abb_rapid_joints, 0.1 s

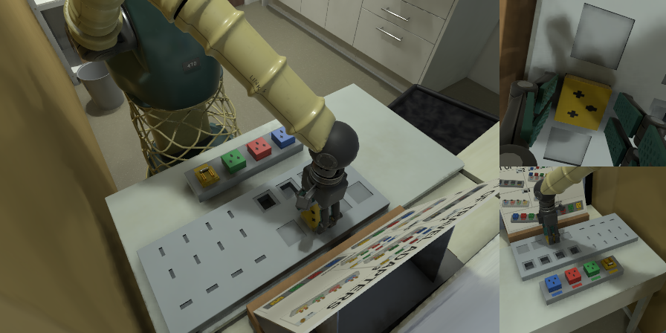R joints 132 -2 24 87 -21 -50 124, 811 4 58, -1 0 -100, -100 4 1, 64. Torso joints 443. Camera 1062 -315 705, -55 32 -77, 55 84 -4
MoveAbsJ [132.2,-2.1,23.5,86.7,-20.9,-50.2,123.7], vmax, fine, tool0;
g_MoveTo 63.7;
Set_torso [443.0];

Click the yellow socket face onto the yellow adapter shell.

MoveAbsJ [131.9,-2.3,23.3,86.8,-20.9,-49.5,123.7], vmax, fine, tool0;
